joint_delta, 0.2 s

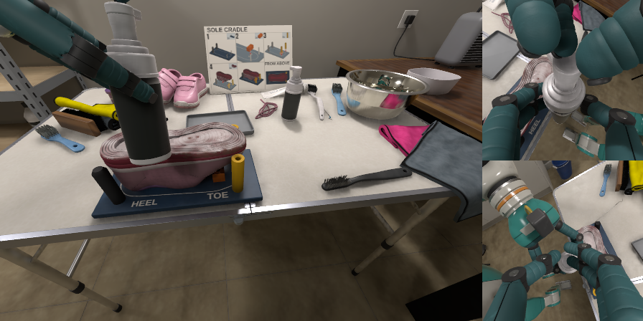R joints 111 50 -80 107 -63 50 -88, 413 81 316, -11 60 -79, 93 -23 -30, 5, tips 0 -11 145, 12 10 147, -12 13 148. L joints 40 48 -17 131 -105 79 -86, 397 80 223, 18 -67 -72, -87 -45 20, 26, tips 0 22 144, 12 -21 146, -12 -22 146. Torso joints 446. Base. Head -6 41. Camera 188 -9 294, 75 -8 -66, -10 -99 0

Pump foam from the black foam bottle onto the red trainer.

R499501500502499499500503t500501499i500500500m500506502 L501501500501501501502485t500480492i500516495m500517494
